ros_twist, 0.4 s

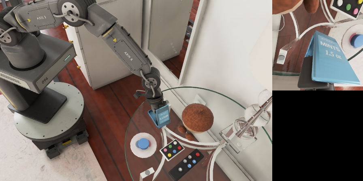R 707 11 4, 34 -25 -91, -1 -96 26, 40. Base. Camera 790 -421 741, -25 57 -78, 91 41 1

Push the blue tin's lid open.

twist: {linear: {x: 0.000, y: 0.000, z: -0.007}, angular: {x: 0.35, y: 0.47, z: 0.00}}
gripper: {position: 0.040}
cmd_vel: {linear: {x: 0.000, y: 0.000}, angular: {z: 0.000}}
